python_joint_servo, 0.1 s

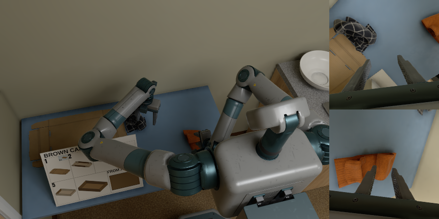R joints 77 -5 -142 115 -157 86 56, 468 13 71, 65 4 -76, 76 5 65, 42. L joints 53 44 -63 104 65 -96 23, 572 263 177, 0 0 -100, -50 -87 0, 74. Torso joints 890. Base. Camera -306 437 1550, 55 -17 -82, -24 -97 4
right.servo_j([1.347, -0.084, -2.481, 2.010, -2.740, 1.502, 0.980])
right.gripper.move(0.042)
left.servo_j([0.923, 0.759, -1.098, 1.822, 1.129, -1.673, 0.406])
left.gripper.move(0.074)
torso.move(0.890)
base.move(0.000, 0.000, 0.000)

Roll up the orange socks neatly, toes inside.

right.servo_j([1.351, -0.081, -2.477, 2.010, -2.731, 1.490, 0.973])
right.gripper.move(0.062)
